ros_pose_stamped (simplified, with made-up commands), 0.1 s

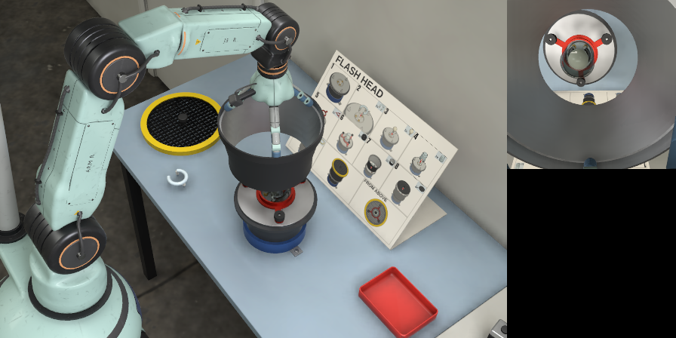R 455 14 341, 1 1 -100, 49 87 1, 142, tips 0 -105 130, 88 49 137, -88 49 138. Base. Camera -181 -851 1408, 37 55 -75, 83 -56 0
pose: {position: {x: 0.4546, y: 0.0144, z: 0.3413}, orientation: {x: 0.255, y: 0.967, z: 0.007, w: 0.002}}
gripper: {position: 0.1421}
thumb: {thumb_x: 0.0000, thumb_y: -0.1049, thumb_z: 0.1295}
index: {index_x: 0.0878, index_y: 0.0494, index_z: 0.1374}
middle: {middle_x: -0.0878, middle_y: 0.0487, middle_z: 0.1375}
base: {forward: 0.0000, left: 0.0000, turn_left: 0.000}

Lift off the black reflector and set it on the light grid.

pose: {position: {x: 0.4545, y: 0.0597, z: 0.3578}, orientation: {x: 0.254, y: 0.967, z: 0.007, w: 0.001}}
thumb: {thumb_x: 0.0000, thumb_y: -0.1265, thumb_z: 0.1084}
index: {index_x: 0.1048, index_y: 0.0602, index_z: 0.1124}
middle: {middle_x: -0.1053, middle_y: 0.0616, middle_z: 0.1121}
base: {forward: -0.0002, left: 0.0001, turn_left: 0.000}
